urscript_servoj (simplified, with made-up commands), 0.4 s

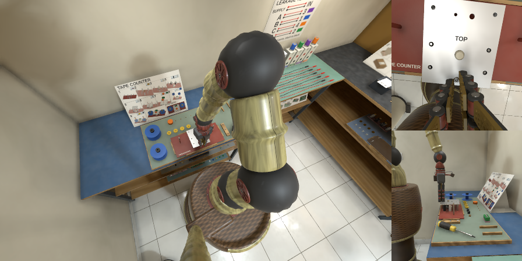R joints 9 -5 43 124 -1 18 169, 347 -52 900, 0 0 -100, 5 -100 0, 8. Torso joints 254. Camera 33 160 1728, 43 -23 -87, -47 -88 0
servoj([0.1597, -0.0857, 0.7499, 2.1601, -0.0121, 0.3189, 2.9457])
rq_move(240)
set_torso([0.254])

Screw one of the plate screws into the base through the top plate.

servoj([0.1649, -0.0841, 0.7502, 2.1584, 0.0118, 0.3170, 2.9097])
rq_move(211)
